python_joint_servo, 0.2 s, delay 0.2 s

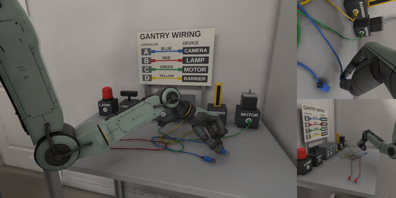R joints 45 2 107 -19 -60 -32, 406 -444 43, -27 -58 -76, 91 -42 0, 0, tips 18 43 148, 21 69 151, 8 53 79, -14 49 71. Torso joints 666. Base. Camera -196 -396 398, 90 31 -29, 32 -95 -3
arm.servo_j([0.785, 0.027, 1.875, -0.330, -1.042, -0.553])
arm.gripper.move(0.000)
arm.move_thumb(0.018, 0.043, 0.148)
arm.move_index(0.021, 0.069, 0.151)
arm.move_middle(0.008, 0.053, 0.079)
arm.move_ring(-0.014, 0.049, 0.071)
torso.move(0.666)
base.move(0.000, 0.000, 0.000)

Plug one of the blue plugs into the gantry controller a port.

arm.servo_j([0.785, 0.031, 1.890, -0.328, -1.062, -0.559])
arm.move_thumb(0.022, 0.057, 0.144)
arm.move_index(0.024, 0.053, 0.145)
arm.move_middle(0.008, 0.053, 0.076)
arm.move_ring(-0.014, 0.051, 0.068)
